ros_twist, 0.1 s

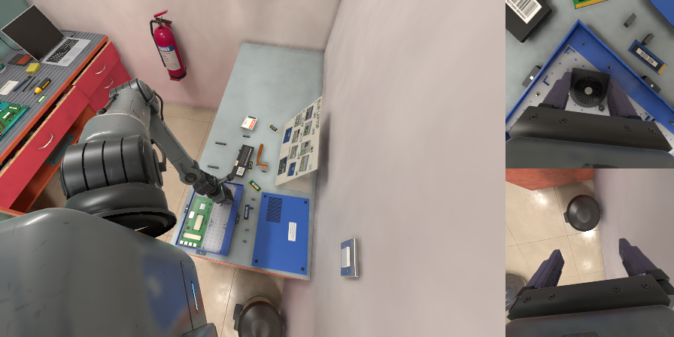R 114 -223 160, 12 4 -99, 87 -49 9, 94. L 179 414 31, 34 -1 -94, -1 -100 0, 60. Base. Head 70 63. Camera 181 60 961, 15 43 -89, 94 -33 0

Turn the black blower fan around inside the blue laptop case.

right_twist: {linear: {x: 0.000, y: 0.000, z: 0.000}, angular: {x: 0.00, y: 0.00, z: 0.00}}
right_gripper: {position: 0.094}
left_twist: {linear: {x: -0.006, y: 0.012, z: 0.090}, angular: {x: 0.00, y: 0.00, z: 0.09}}
left_gripper: {position: 0.051}
cmd_vel: {linear: {x: 0.000, y: 0.000}, angular: {z: 0.00}}
head: {pan: 0.00, tilt: 0.00}
